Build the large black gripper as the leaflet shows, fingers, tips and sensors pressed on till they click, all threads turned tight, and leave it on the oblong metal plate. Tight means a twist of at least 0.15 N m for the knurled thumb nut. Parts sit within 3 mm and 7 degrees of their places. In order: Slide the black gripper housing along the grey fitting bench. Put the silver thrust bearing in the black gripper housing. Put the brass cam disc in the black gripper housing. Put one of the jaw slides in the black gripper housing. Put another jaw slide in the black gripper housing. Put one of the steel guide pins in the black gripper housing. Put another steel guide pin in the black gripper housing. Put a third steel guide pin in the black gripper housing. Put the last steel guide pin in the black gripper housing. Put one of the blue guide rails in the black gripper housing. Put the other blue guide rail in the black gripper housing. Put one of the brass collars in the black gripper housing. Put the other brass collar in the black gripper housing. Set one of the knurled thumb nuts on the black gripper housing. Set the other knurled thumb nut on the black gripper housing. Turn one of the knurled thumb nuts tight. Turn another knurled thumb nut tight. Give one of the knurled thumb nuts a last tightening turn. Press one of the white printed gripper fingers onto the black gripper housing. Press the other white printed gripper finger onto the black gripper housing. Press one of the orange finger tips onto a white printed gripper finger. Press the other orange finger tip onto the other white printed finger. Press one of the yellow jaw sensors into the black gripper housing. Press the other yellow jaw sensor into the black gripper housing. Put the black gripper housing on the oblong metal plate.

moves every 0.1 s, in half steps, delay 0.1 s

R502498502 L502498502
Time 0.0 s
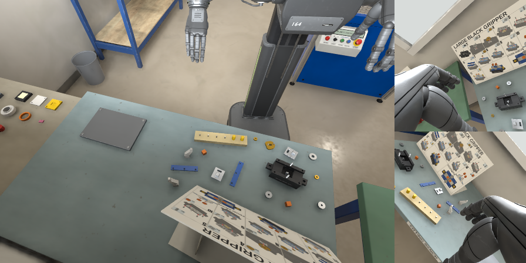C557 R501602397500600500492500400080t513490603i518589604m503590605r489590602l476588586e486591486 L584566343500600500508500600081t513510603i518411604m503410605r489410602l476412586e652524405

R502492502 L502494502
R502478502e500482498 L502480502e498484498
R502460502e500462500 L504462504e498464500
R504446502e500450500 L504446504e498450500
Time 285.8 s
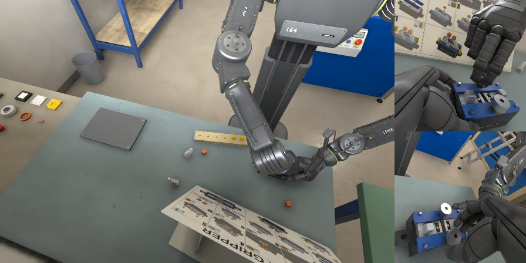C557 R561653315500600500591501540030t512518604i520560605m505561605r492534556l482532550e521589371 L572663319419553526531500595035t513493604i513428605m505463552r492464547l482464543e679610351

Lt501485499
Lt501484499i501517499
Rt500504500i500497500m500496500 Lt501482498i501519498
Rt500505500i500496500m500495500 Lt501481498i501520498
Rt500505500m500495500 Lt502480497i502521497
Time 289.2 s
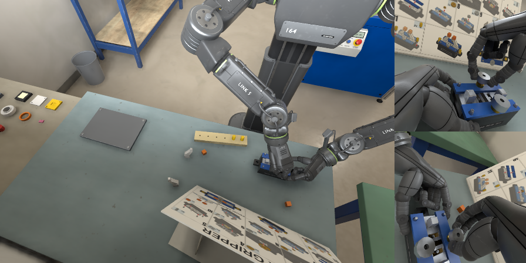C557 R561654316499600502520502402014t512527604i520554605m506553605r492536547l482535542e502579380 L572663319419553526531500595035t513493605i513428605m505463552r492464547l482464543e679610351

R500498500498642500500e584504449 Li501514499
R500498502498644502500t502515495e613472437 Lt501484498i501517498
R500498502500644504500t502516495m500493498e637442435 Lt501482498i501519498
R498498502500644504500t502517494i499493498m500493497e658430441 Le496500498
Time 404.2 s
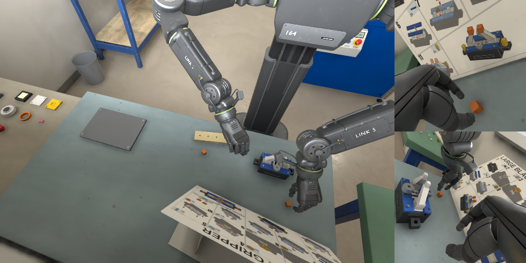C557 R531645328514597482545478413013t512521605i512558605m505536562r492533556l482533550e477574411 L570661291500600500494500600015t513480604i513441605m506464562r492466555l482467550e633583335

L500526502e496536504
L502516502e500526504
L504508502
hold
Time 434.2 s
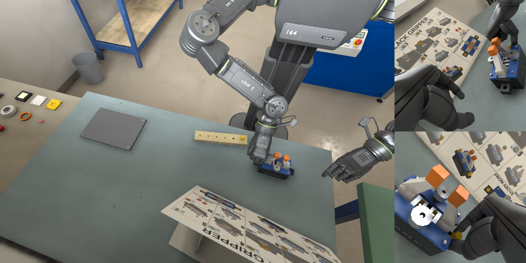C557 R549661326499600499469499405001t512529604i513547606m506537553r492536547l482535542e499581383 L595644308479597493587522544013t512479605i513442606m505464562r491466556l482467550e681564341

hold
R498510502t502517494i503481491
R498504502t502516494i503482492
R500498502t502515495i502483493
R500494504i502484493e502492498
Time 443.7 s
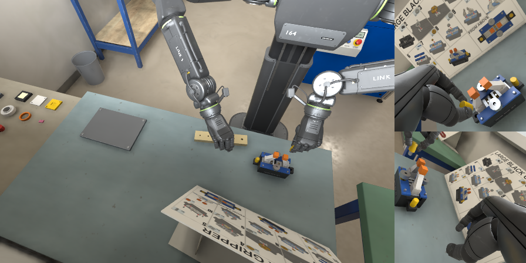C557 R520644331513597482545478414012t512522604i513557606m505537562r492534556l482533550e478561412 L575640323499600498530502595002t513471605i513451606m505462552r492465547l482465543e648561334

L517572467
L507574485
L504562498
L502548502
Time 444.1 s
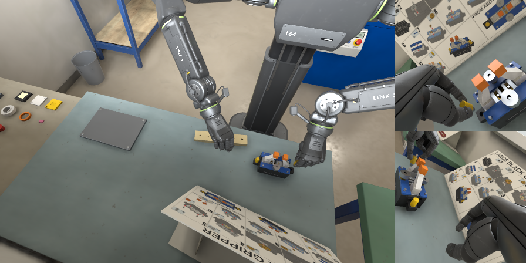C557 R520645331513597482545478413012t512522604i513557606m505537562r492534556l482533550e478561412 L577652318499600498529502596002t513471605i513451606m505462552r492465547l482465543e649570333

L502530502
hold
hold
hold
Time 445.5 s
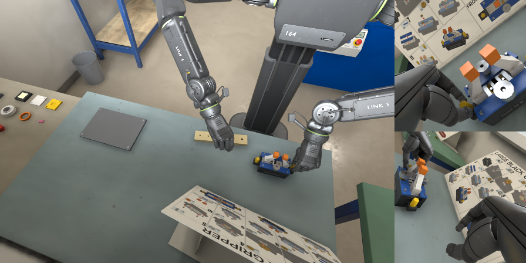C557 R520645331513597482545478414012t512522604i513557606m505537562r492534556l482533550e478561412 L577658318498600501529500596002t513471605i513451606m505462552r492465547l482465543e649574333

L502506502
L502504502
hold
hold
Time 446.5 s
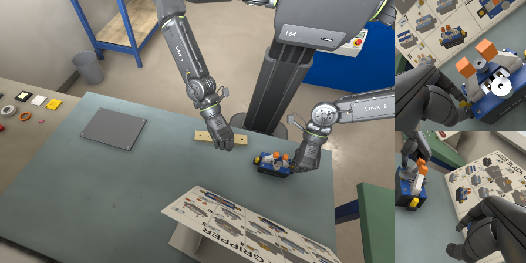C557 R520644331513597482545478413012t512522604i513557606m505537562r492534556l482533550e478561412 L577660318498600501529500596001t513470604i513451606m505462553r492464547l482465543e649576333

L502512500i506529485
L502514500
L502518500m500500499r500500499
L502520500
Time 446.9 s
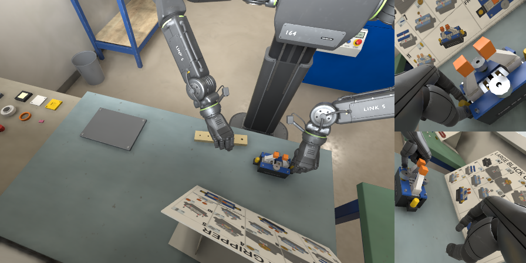C557 R520644332513597482545478414012t512522604i513557606m505537562r492534556l482533550e478561412 L577660318497600500529500596000t513470604i513451606m505462553r492464547l482465543e648576333

hold
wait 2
L502510502t502476489i505525487
L504504502t502479491i504523489
L502498502t502481493i504521491
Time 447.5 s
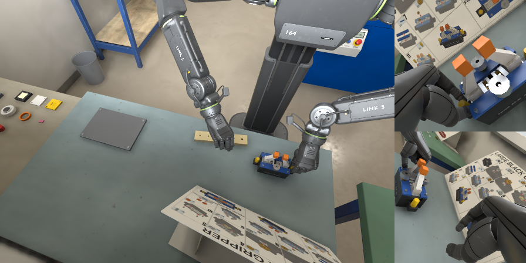C557 R520644332513597482545478414012t512522604i513557606m505537562r492534556l482533550e479561412 L577660318497600500529501596001t513470604i513452606m506462552r492464547l482465543e648576333

L502494502t502482493i503519492
L502494502t501483494i502517493
L502494502t501484494
Li503516494
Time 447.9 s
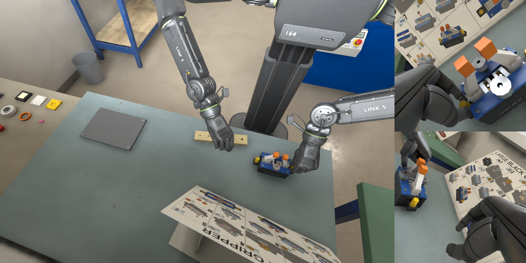C557 R520645331513597482545478413012t512522604i513557606m505537562r492534556l482533550e478561412 L577660318498600501529500596002t513471604i513452606m506462552r492464547l482465543e649575332

Lt501484495i503515494
hold
Lt501485495
R508500501504504496500t500495500i500505499 Lt501492498i501508498
R518500499511512487500t500493500i500507499 Lt500500499i499500500
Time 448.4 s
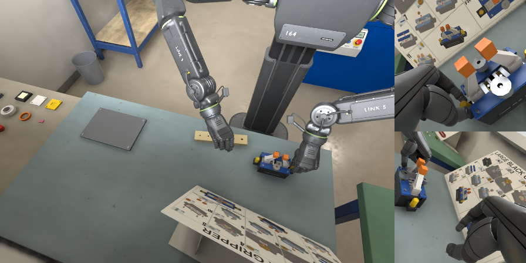C557 R520644331514597482544478413013t512521604i513558605m505537562r492534556l482533550e478561412 L577660318498600501529500596002t513471605i514451606m506462552r492464547l482465543e649575333

R528502496515520481500i500506500 L506496502503500508500t500501500i500499500
R538502495518524476500 L512498499506500524500t500502500i500499500
R544506495518524474500e499522490 L516500499511500535500t500502500i500498500e569520505
R550508494516524473500e494556498 L520502496513500543500t500502499i500497499e579524510
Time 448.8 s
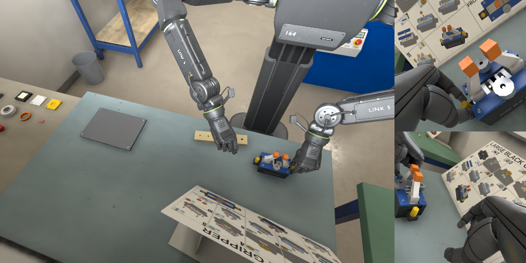C557 R526645330524596490531482406022t512515604i513564605m505537562r492534556l482533550e479564410 L577659318487599504529500596006t513474605i513449606m506462552r492464547l482465543e655577333

R556514494514526473500e492574501 L522502496514500545500t500505500i499493499m500501504r500500502l500501502
R556520494514526471500 L522502496514500547500i499495499m500501503r500501503l501502503
R552526494512526471500 L522502498514500547500m500501506r500502506l501502505
R550530494512526469500 L522504498514500547500t500506500i500494500l500500503
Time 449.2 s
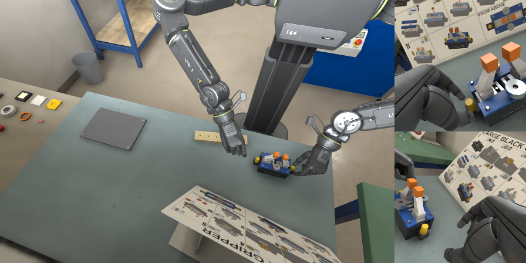C557 R535648329539592494514487402022t512515604i513564605m505537562r492534556l482533550e478576410 L580660317462592511528500596012t513478605i513443605m506464556r492465550l482467546e669583336

R544534497510526469500 L520504496514500547500t500507500i500493500r500500503l500500503
R534536497508526469500 L518504497514500547500m500500502r500500502
R524536500505526467500 L516506499514500547500m500500504r500500502l500501502
R516534501505526467500 L516506499514500547500l500500501
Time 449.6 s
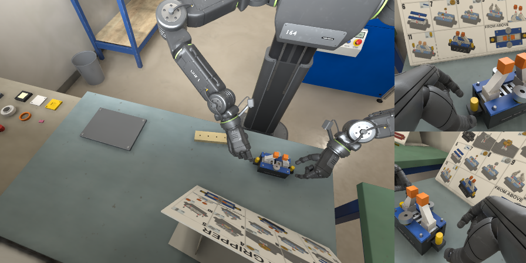C557 R542654328554584492497492400022t512515604i513564605m505537562r492534556l482533550e479589411 L581660317439577518529500596022t513485605i513437605m506464560r492466554l482467549e681593342

R510530503505526467500 L514506499511500539500r500500501
R506528504503526468500 Lr500500501
R502524504501526468500
R498522504499526468500
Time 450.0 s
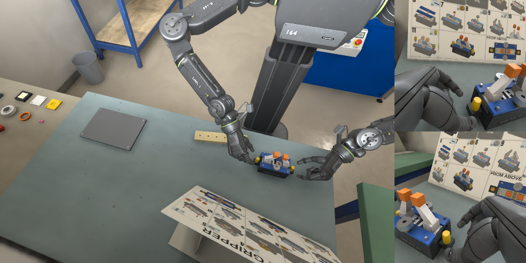C557 R544658328567573485481497402022t512515604i513564605m505537562r492534556l482533550e480600416 L583660317427565522529500596022t513485605i513436605m506464563r492466555l482467550e686601348

R496518504500522474500
R498510504499514484500 L500500502
hold
R502500502
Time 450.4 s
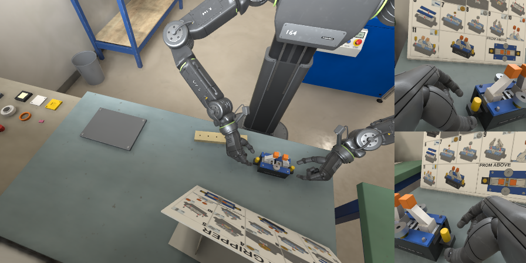C557 R544660328573565478472500404022t512515604i513564605m505537562r492534556l482533550e482608421 L583660317427564522528500596022t513485605i513436605m506464563r492466555l482467550e687601348

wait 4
R500498502
hold
hold
R506510502 L490510505
R514518499 L483520507
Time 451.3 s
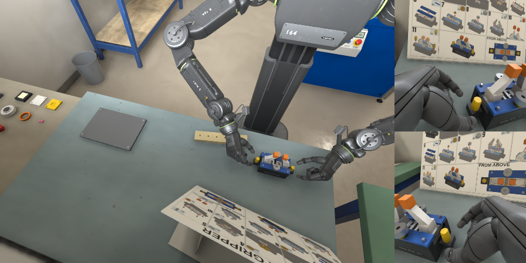C557 R544661328573564478472500404022t512515604i513564605m505537562r492534556l482533550e482608421 L583660317427564522528500596022t513485605i513436605m506464563r492466555l482467550e686601348

R520522496 L477524510
R522520494 L479520508
R518516497 L485514507
R514510499 L489508507
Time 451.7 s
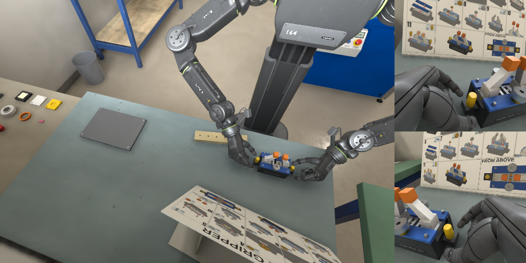C557 R547664327573564478472500404022t512515604i513564605m505537562r492534556l482533550e485612420 L579664318427564522529500596022t513485605i513436605m506464563r492466555l482467550e683605348

hold
L498502502
hold
Rt500503500i500497500 Lt500496500i500502500
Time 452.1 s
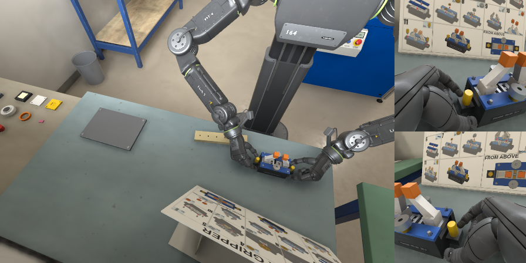C557 R548665327573564478472500404022t512515604i513564605m505537562r492534556l482533550e485613419 L578665318427564522529500596022t513485605i513436605m506464563r492466555l482467550e682606348

Rt500505500i500495500 Lt500494500i500505500
Ri500495500
Rt500504500i500495500 Lt500495500i500505500
Rt500503500i500495500 Lt500495500i500505500
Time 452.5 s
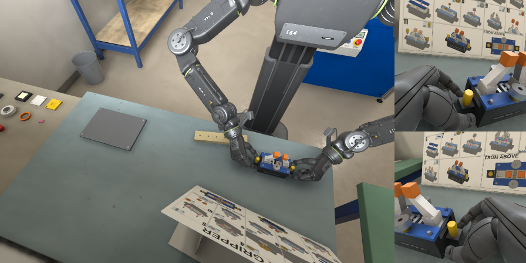C557 R548665327573564478472500404016t512519604i513559605m505537562r492534556l482533550e485613419 L578665318427564522528500596015t513480605i513441605m506464563r492466555l482467550e682606348

Rt500503500i500495500 Lt500495500
Rt500504500i500495500 Lt499495500i500505500
Rt500504500i500499500 Lt499495500i500505500
Rt500504500 Lt500496499i500503499
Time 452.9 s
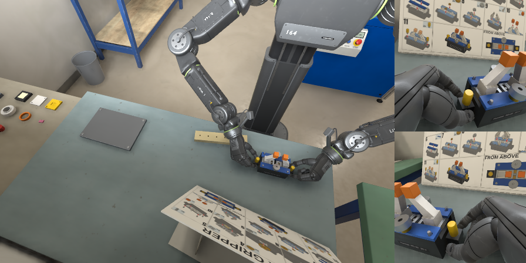C557 R548665327573564478472500404010t513523604i513555606m505537562r492534556l482533550e485613419 L578665318427564522529500596008t513475605i513445606m506464563r492466555l482467550e682606348

Rt500504500 Lt501488496i502511496m500500498r500500498l501500499
Rt500500501i500497499 Lt502480492i503519493m500500497l501500498
Rt501507498i501489497m500500499r500500499l500500499 Lt503478491i504521492r500500497
Rt502515495i503481494m500500497r500500497l500500498 Li504521492m500500497l500500498
Rt502521491i504477491 Lm500500497r500500498l500500498
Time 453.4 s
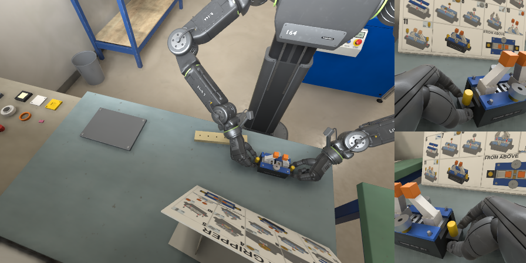C557 R548665327573564478472500404007t513526605i513554605m505537562r492534555l482533550e485613419 L578666318427564522528500596005t513473604i514446605m506464560r492466553l483467548e682606348

Rm500500497l500500498 Lt502479492i502522491r500500498
Rt502522491m500500497r500500498l501500498 Lm500500497r500500498l500500498
Rr500500498
Rm500500497r500500498l500500498 Lm500500497r500500498l500499498
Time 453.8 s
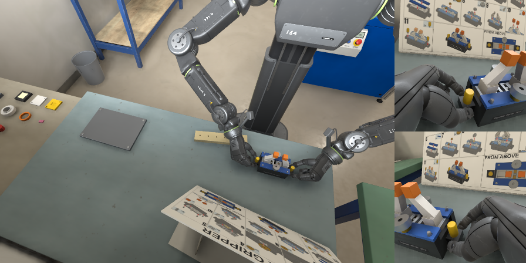C557 R548665327573564478472500404006t513526604i513553605m505537558r492534552l483533547e485613420 L578666318427564522528500596005t514473604i519446605m506464556r492466551l482467546e682606348

hold
Rm500500498r499500498l500500498
Rm500500498r499500498 Lt503479492m500499499r500499498l500499499
R500496502 L500494504
R500492502m500501498r500501498l500501498 L500490504
R502484502 L500482502
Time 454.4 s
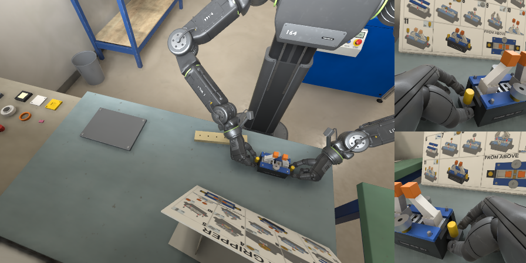C557 R548665327573565478471500404006t512526604i513553605m505537554r491534549l482533545e485613420 L578665318427564522528500596006t515473604i519446605m506463553r492465548l482465543e682606348

R502476504 L500476502t503479491m500499499r499499499e499478488
R502468504 L502468502
R502460504 L502462502t505478491i498522490
R502456502r500501499l500501500 L502458504
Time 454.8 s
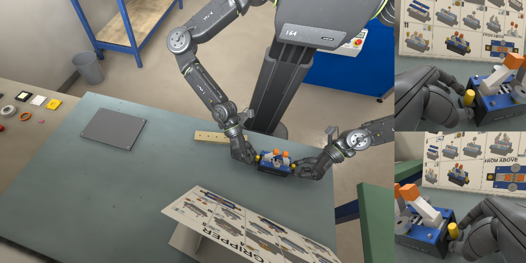C557 R548662327573565478471500404007t511526604i513553605m505538553r492535548l482534543e484611420 L578662318427564521528500596006t515473604i519447605m506462553r491465547l482465543e683602347

R500458502 L502458502i500521491r500499500
R500466502 L502466502i504519493
R498476504 L502476500
hold
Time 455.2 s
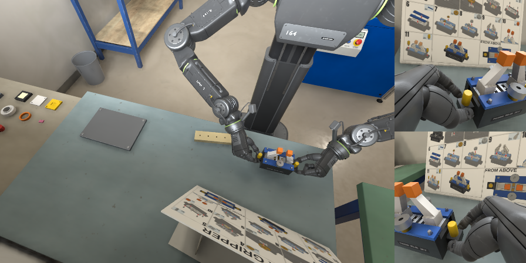C557 R548656327573565478471500404006t512526604i513553605m505538553r492535547l482535543e482608420 L578656318427564522529500596007t514473604i514446605m506462552r491464547l482465543e684598345

Li501521491
hold
hold
hold
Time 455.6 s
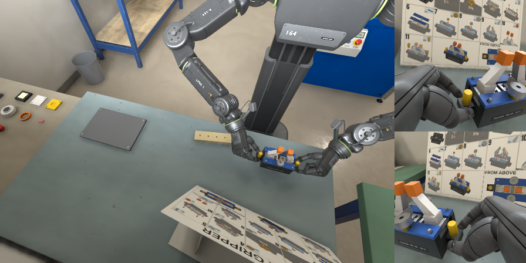C557 R548655327573564478471500404006t513526604i513553605m505538553r492535547l482535543e482608420 L578655318427564522529500596006t515473604i513446605m506462552r491464547l482465543e684598345

B500497500
B501491500
L500496504 B501484500
B502477500
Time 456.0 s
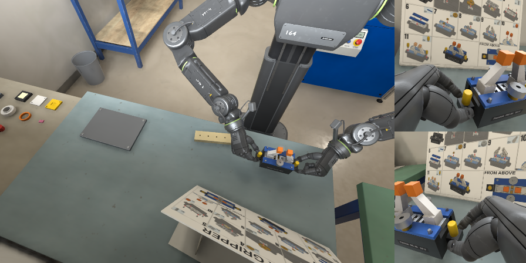C557 R546655327573565478472500404006t513526604i513553605m505538553r492535547l482535543e479608421 L576655318426564522529500596006t515473604i513446605m506462552r491464547l482465543e680598346

B502470500
B503465501
B503460501
B503454500
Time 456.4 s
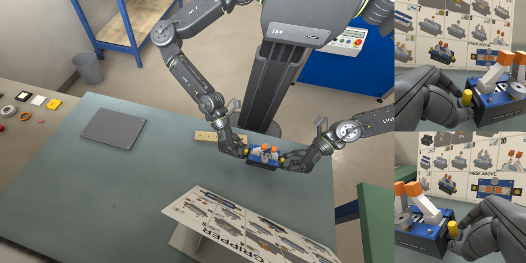C557 R532655331573565478472500404006t513526604i513553605m505538553r492535547l482535543e464608424 L562655322427564522529500596006t515473604i513446605m506462552r491464547l482465543e666598350

B504449500
R496496504 B504445501
B504441501
B505438500
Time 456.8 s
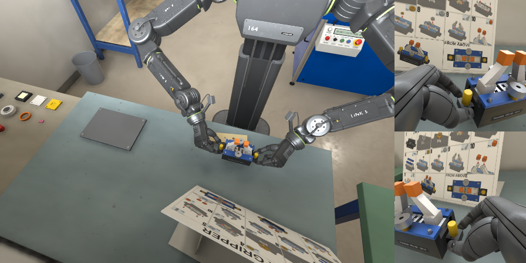C557 R510655336573565478472500404006t513526604i513553605m505538553r492535547l482535543e440608429 L540655327426564522528500596006t515473604i513446605m506462552r491464547l482465543e643598356

B505435500
B505433501
Lt504479492 B505432501
B505431501
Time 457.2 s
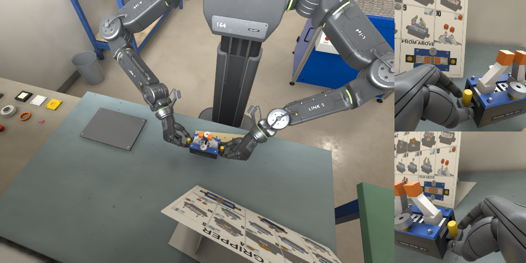C557 R482655343573565479472500404006t513526604i513553605m505538553r492535547l482535543e412608436 L512655334426564521528500596006t515473604i513446605m506462552r491464547l482465543e614598363

B505431501
B505432501
B505433500
B505434500
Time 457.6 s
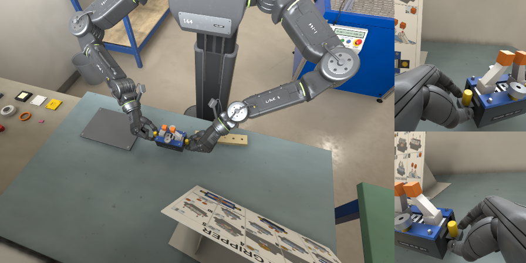C557 R452655350573564479472500404006t513526604i513553605m505538553r492535547l482535543e382608443 L482655341426564521528500596007t514473604i513446605m506462552r491464547l482465543e585598370

B505437501
B505440501
B504443500
B504447500
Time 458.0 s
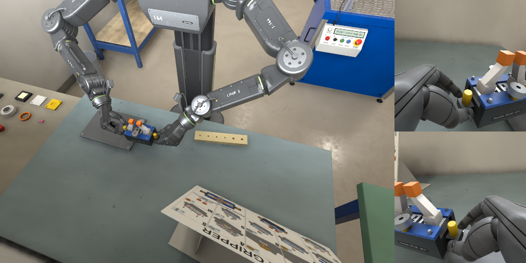C557 R425655356574564479472500404006t513526604i513553605m505538553r492535547l482535543e356608449 L455655347426564521528500596007t514473604i513446605m506462552r491464547l482465543e558598376

B504453501
B503458501
B502463500
B502469500
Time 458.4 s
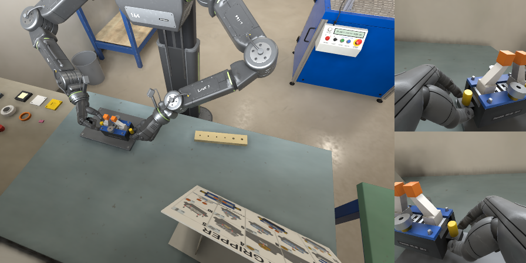C557 R405655360574564479473500404006t513526604i513553605m505538553r492535547l482535543e337608453 L435655352426564521528500596007t514473604i513446605m506462552r491464547l482465543e540598381

B502475500
B502481500
B501488500
B500495500
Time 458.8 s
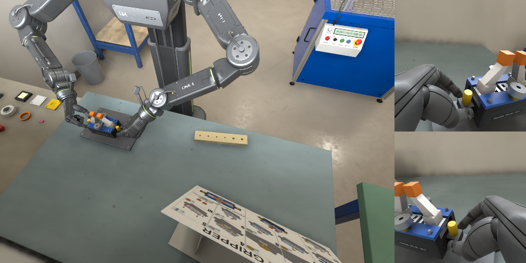C557 R395655363574564479473500404006t513526604i513553605m505538553r492535547l482535543e329608455 L425655354427565521528500596007t514473604i513446605m506462552r491464547l482465543e531598383

Lt503478492
hold
hold
hold
